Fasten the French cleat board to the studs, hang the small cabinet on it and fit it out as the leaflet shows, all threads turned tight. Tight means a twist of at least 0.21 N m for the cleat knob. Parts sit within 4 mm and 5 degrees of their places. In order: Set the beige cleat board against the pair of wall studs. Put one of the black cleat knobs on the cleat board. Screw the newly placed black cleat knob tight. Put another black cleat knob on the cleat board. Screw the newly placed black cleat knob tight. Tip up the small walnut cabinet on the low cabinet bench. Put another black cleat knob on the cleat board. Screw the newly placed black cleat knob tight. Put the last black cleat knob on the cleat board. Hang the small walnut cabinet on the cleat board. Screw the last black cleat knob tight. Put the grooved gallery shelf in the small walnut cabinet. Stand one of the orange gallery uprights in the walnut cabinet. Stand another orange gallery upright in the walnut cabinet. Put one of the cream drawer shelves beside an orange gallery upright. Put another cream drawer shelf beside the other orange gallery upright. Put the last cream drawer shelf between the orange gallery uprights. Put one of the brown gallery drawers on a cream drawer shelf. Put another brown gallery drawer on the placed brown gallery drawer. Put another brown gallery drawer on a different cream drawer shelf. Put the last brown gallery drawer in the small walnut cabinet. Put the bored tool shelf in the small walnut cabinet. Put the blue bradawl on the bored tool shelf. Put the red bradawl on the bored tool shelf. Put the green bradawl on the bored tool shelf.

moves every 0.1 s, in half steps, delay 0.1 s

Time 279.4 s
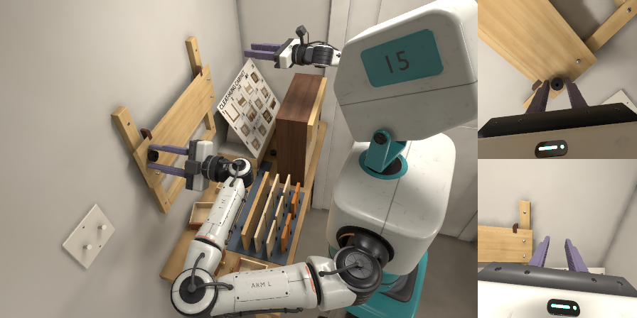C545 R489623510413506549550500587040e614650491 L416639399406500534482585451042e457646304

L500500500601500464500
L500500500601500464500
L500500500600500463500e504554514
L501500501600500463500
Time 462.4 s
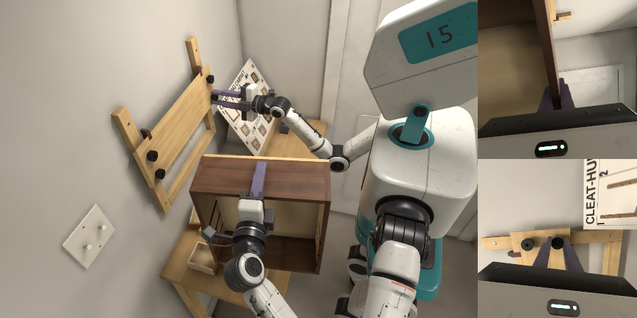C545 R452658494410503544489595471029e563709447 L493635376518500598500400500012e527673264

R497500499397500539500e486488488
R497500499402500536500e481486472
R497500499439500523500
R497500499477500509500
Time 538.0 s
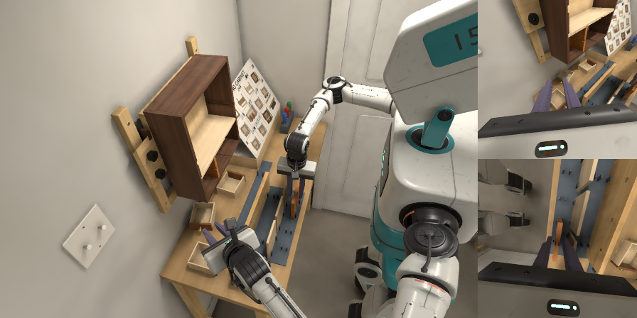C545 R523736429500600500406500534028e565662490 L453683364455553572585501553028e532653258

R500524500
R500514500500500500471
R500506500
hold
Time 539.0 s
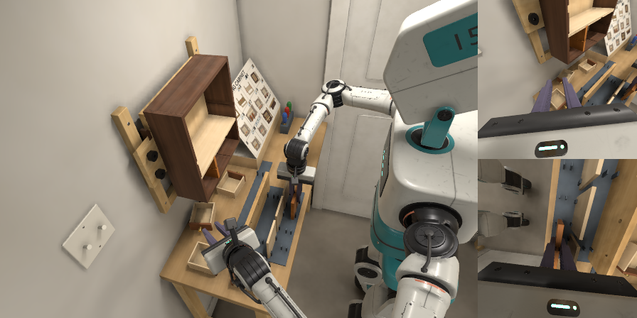C545 R522741429500600500406500534011e565665490 L453683364455553572585501553028e532653258

R500476500
R500466500e496476502
R497452499501502502500
R497442499502506504500
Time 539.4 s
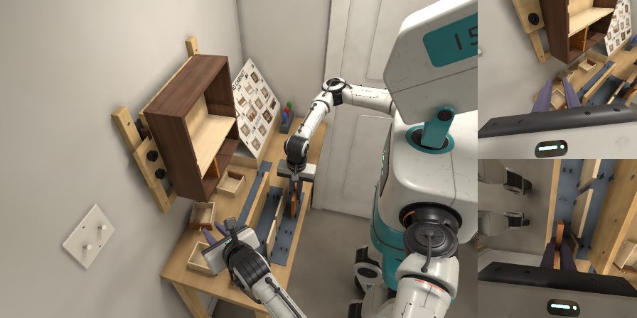C545 R523737429500600500406500534011e565662490 L453683364455553572585501553028e532653258

R494430501503512510500
R491420505504520516500
R484410508506526524500
R478404514507532530500
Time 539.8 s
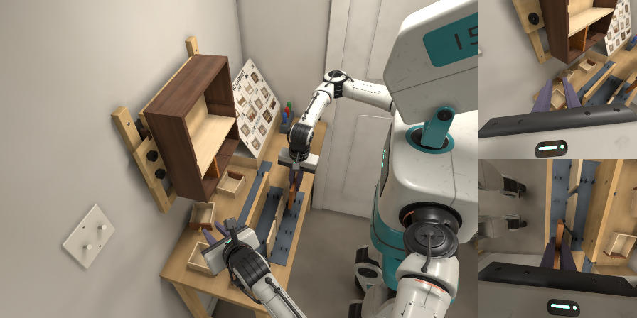C545 R521722429492600502410492543011e565655492 L453683364455553572585501553028e532653258

R473408523504534534500
R469418532503532537500e519458515
R463434542502530539500e525468518
R460448548502528539500e530482523
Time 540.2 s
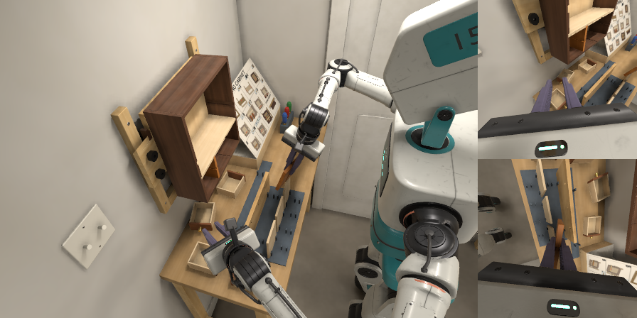C545 R516702434469594511428469562011e568646495 L453683364455553572585500553028e532653258

R457464552501526540500e533498525
R454476551500526543500
R456490545498524544500
R457496538494522546500
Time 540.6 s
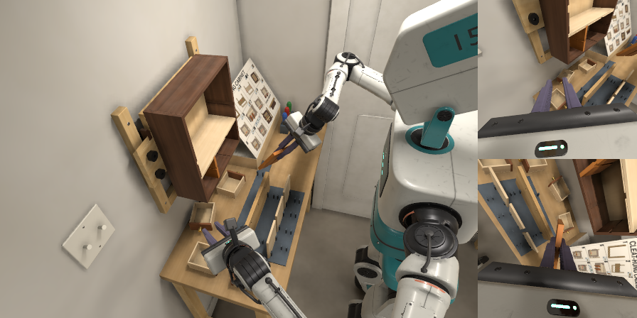C545 R506694445444581520455451574011e575644499 L453683364455553572585501553028e532653258

R459498530492522545500
R463498519489522544500
R468496508486520543500
R470494500485518544500
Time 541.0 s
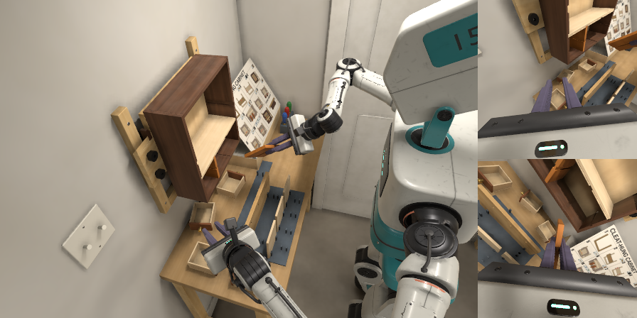C545 R497693451425560527486446583011e579652502 L453683364455553572585501553028e532653258

R474490493482518543500
R476486488479516542500
R477482482477514543500e485538483
R478482480477512543500
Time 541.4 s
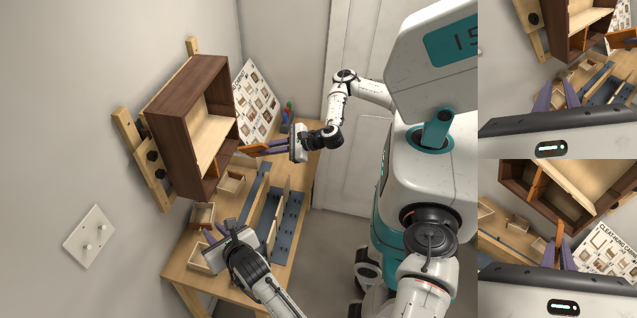C545 R491691450413538531514458590011e577663499 L453683364455553572585501553028e532653258

R483480475477508543500
R484478473475506542500
R485476476477504539500
R484478479481504532500
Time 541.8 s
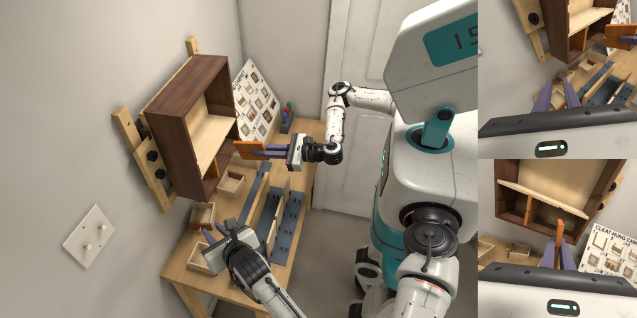C545 R487687445407514533530483594011e573672494 L453683364455553572585501553028e532653258

R485486485485502523500
R485490492491500514500
R488494499497500506500e494496497
R492498502499500503500
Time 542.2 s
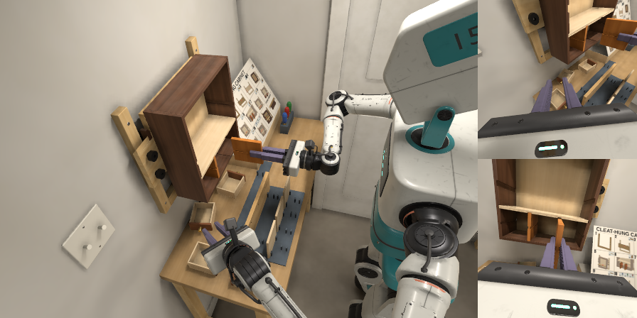C545 R484684442406501534534499594011e571678490 L453683364455553572585501553028e532653258

hold
hold
hold
hold
hold
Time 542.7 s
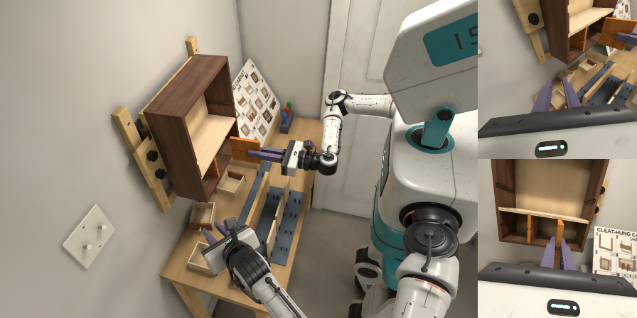C545 R483684442406500534534500594011e571677490 L453683364455553572585501553028e532653258

R496500502
R493500504
R491500505
R489498506
R489498506
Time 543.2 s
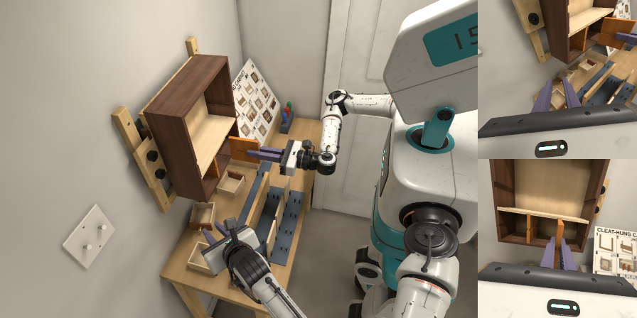C545 R482684443406500534534500594011e571677490 L453683364455553572585501553028e532653258

R488500504
R488500504
R487500505
R485500506
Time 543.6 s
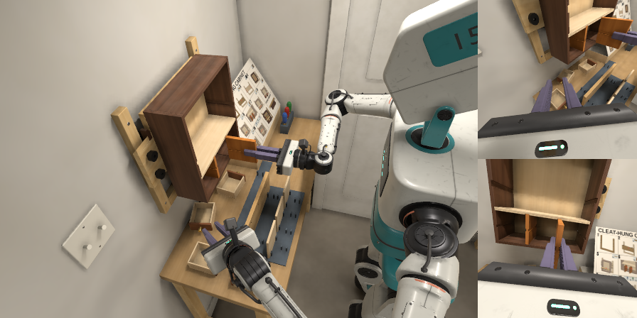C545 R479684444406500534534500594011e570676490 L453683364455553572585501553028e532653258

R481498507
R473498509
R465498511e492490497
R458498515e489486497
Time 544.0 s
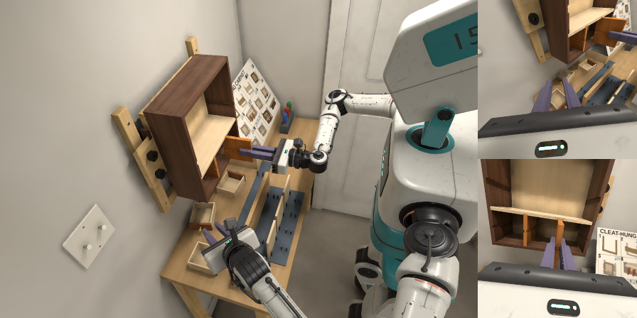C545 R475684446406500534534500594011e570676490 L453683364455553572585501553028e532653258

R455498517e491490496
R453498518e490494494
R455500517e489494492
R458500515e489494492
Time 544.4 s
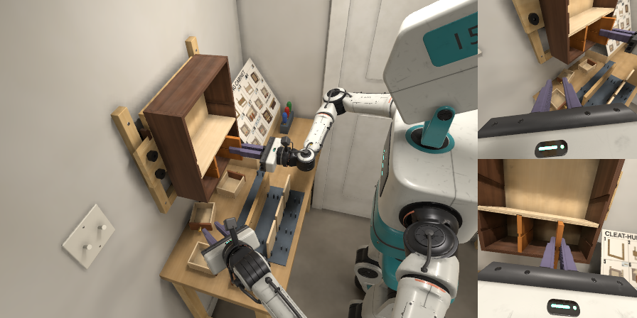C545 R465684449406500534534500594011e568674489 L453683364454553572585501553028e532653258

R462498513e489494492
R470498511e492496493
R478498509e495498494
R483498507e495498496
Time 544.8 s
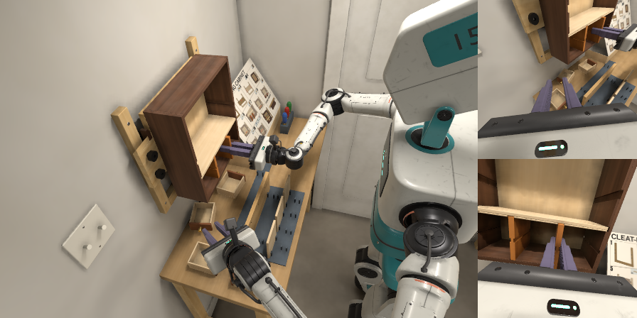C545 R457684452406500534534500594011e566673487 L453683364454553572585501553028e532653258

R487498505e495500496
Re496498497
hold
R498498501
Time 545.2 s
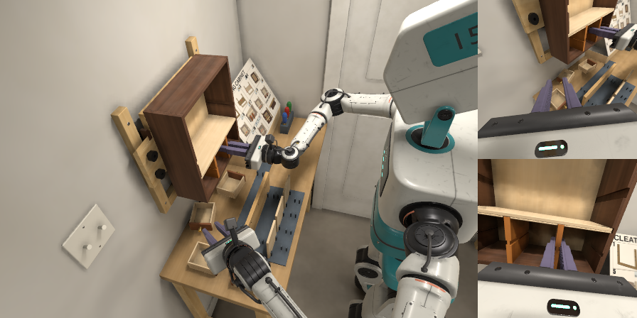C545 R454684453406500534534500594011e565672487 L454683364455553572585501553028e532653258

hold
hold
Re505518497
R497498499e514544493
Re520562487
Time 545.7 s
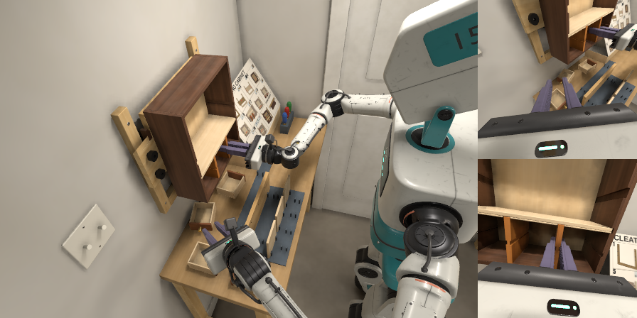C545 R454684453406500534534500594011e565674487 L454683364455553572585501553028e532653258

Re522566482
Re523568475
Re525568469
Re524566463
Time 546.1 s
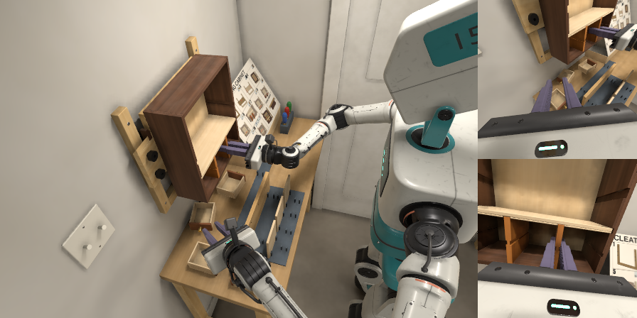C545 R454684453406500534534500594011e570688483 L454683364455553572585501553028e532653258

Re523562457
Re523560452
Re520558447
Re519554441
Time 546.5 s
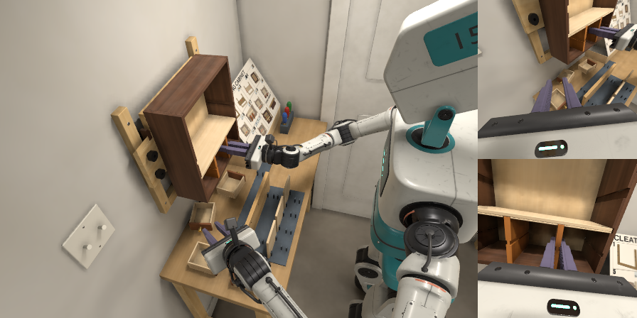C545 R454684453406500534534500594011e575701474 L454683364455553572585501553028e532653258

Re518548434
Re515536443
R498498501
hold
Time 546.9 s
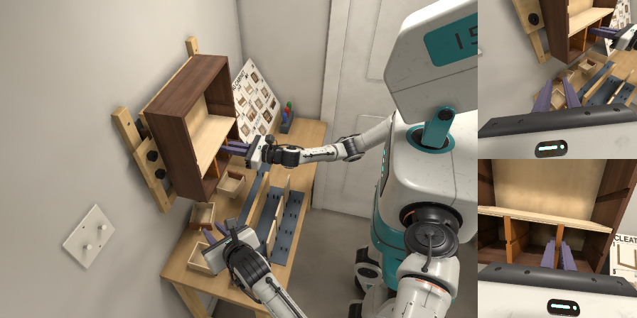C545 R454684453406500534534500594011e580712462 L454683364454553572585501553028e532653258

hold
R498498501498500501516 L500502500499500498496
R498500501 L506508503495502498500
L514516509489506501500
R497500499500500500500 L524528517479510502500
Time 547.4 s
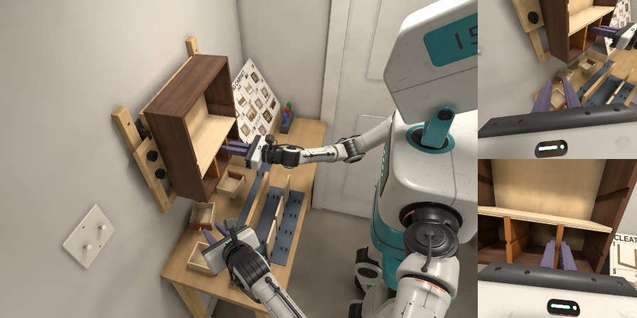C545 R454684453406500534534501594011e580712461 L454684365455554571585501553028e532653259

L536540522470514502500
L547550530462518501500e458502533
R502500499 L552558531457522500500e450500542
R508500498 L553558533454526499500
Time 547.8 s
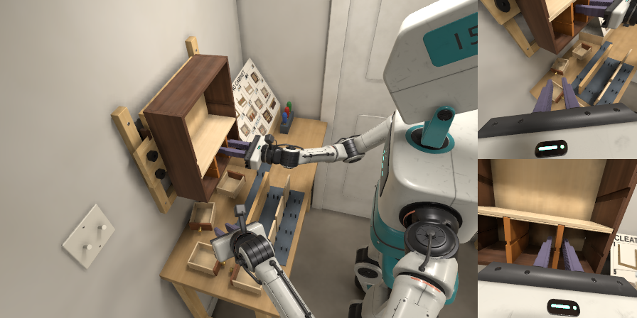C545 R453684453406500534534500594027e580712460 L461692369461568563590512542024e526654263

R515502494 L555558532456528498500
R527502491 L557558531458528497500
R538500487 L557558531459528494500
R549498486 L555556532460530492500
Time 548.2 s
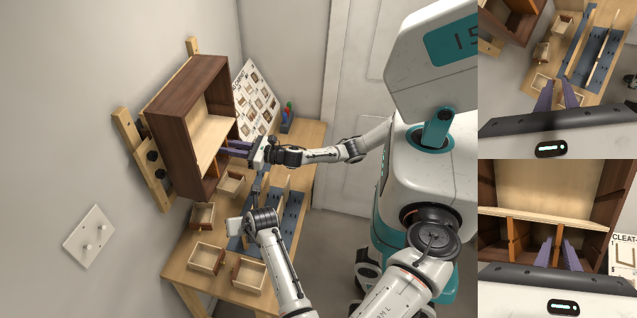C545 R456684452406500534534501594027e582713461 L472703376472584547596521521024e514655275

R557498493501498497500 L556556530460532489500
R561496509499494494500 L556554530462532488500
R563492526498488488500 L556552530464532487500
R566488545497482481500e551470595 L550548528469530487500
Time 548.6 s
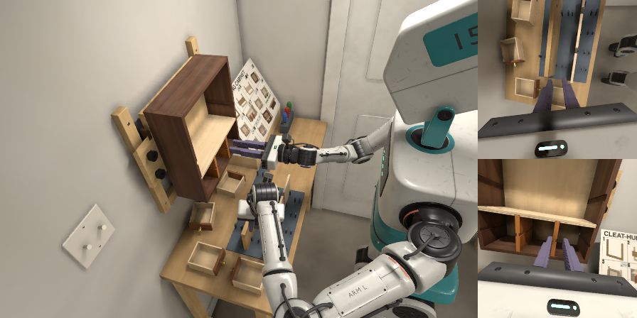C545 R469683451405502532532500595027e590716464 L485717383488597521598515489024e503656294

R565488561498478479500e561444622 L541540524474526489500
R561488570498472474500 L532528517482518491500
R556488573496468471500 L521516510488512495500
R550490571497468472500 L511508503
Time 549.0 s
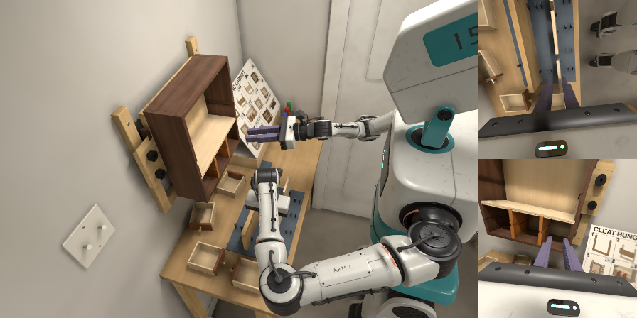C545 R481682461403515519519498598027e604705488 L494725388498600504595503469024e498658311

R543494570500470473500
R539498572500472473500
R538502573499472476500
R535506572498472479500e546430519
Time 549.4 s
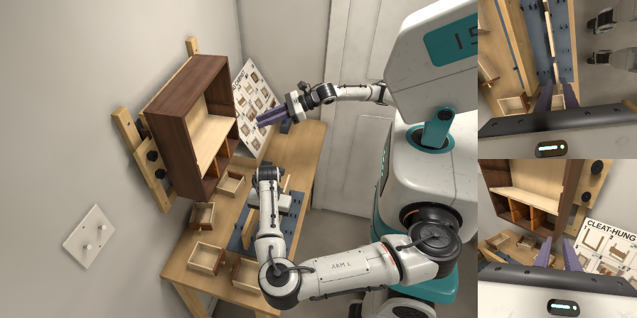C545 R493680478408538494493497600027e621678508 L496727389499600500594501466024e498659313

R533508568500474482500e528470506
R530512559501476484500
R522510543501482488500
R513506525502490495500
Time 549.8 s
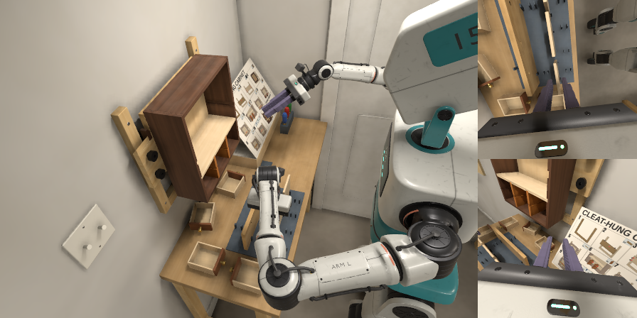C545 R500682493417550478474500597027e629668510 L496727389499600500594501466024e498659313

R507504510501496497500
hold
hold
hold
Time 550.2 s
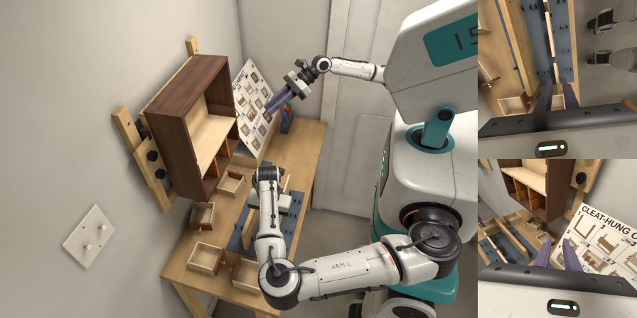C545 R502683497419553474469500595027e629668510 L496727389499600500594501466024e498659313

hold
L500506500
L500512500
L501520502
L501528502
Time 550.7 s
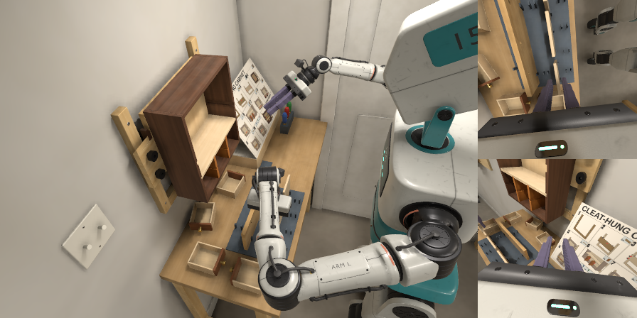C545 R502683497419553474469500595027e629668510 L496727389499600500594501466024e498659313

L500538500e501508502
L500542500e502514504
L498538501e503516501
L498534501
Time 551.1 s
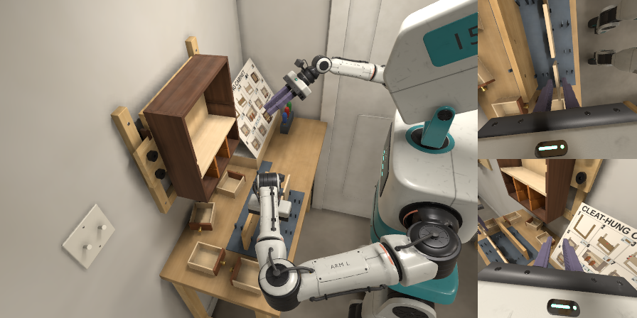C545 R502683497419553474469500595027e629668510 L496735389499600500594501466024e498662314

L500522500
L500514500500500500476
hold
hold
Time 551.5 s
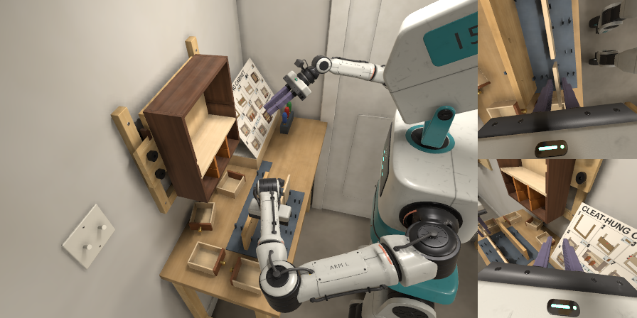C545 R502683497419553474469500595027e629668510 L496740389499600500594501466024e499664314

L500500500
hold
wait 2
L500496500
L500488500
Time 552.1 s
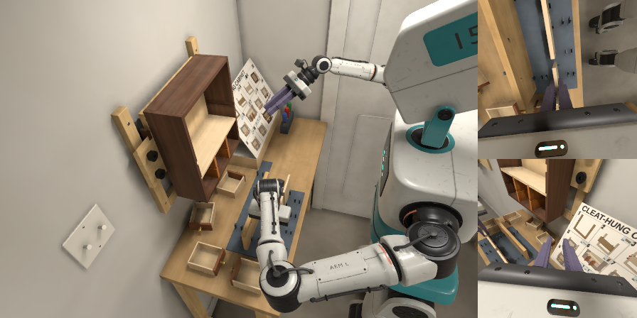C545 R502683497419553474469500595027e629668510 L496741389500600500594500466007e499665314

L500476500
L500466500
L497458499501500502500
L494450497503500505500
